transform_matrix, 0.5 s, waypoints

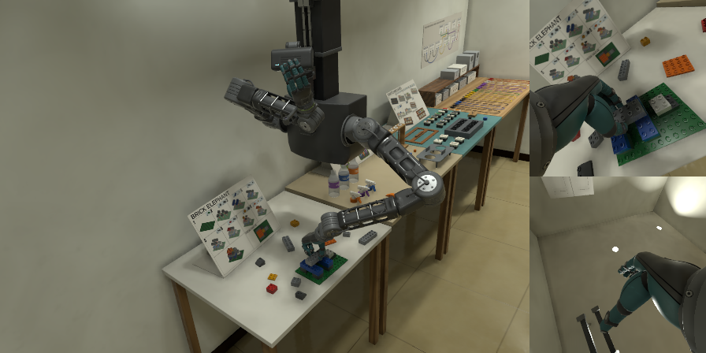R 396 159 1603, 11 -41 91, 63 73 25, 96, tips 15 -12 123, 21 106 124, 4 106 125, -13 107 122. L 324 174 838, -3 2 -100, 2 100 2, 26, tips 15 -24 124, 24 -65 126, 6 -66 125, -10 -43 56. Base. Camera 1350 999 1862, -62 -64 -44, -68 73 -11
right matrix: 0.765 0.634 0.111 0.396 -0.546 0.731 -0.410 0.159 -0.341 0.253 0.905 1.603; gripper: 0.096; thumb: 0.015 -0.012 0.123; index: 0.021 0.106 0.124; middle: 0.004 0.106 0.125; ring: -0.013 0.107 0.122
left matrix: -1.000 0.018 -0.025 0.324 0.018 1.000 0.017 0.174 0.026 0.017 -1.000 0.838; gripper: 0.026; thumb: 0.015 -0.024 0.124; index: 0.024 -0.065 0.126; middle: 0.006 -0.066 0.125; ring: -0.010 -0.043 0.056
base: 0.000 0.000 0.000

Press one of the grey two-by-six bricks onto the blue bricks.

right matrix: 0.765 0.634 0.111 0.396 -0.546 0.731 -0.409 0.159 -0.341 0.252 0.906 1.603
left matrix: -0.999 0.018 -0.034 0.322 0.017 1.000 0.019 0.172 0.035 0.018 -0.999 0.828; gripper: 0.012; thumb: 0.017 -0.042 0.120; index: 0.023 -0.055 0.123; middle: 0.006 -0.057 0.122
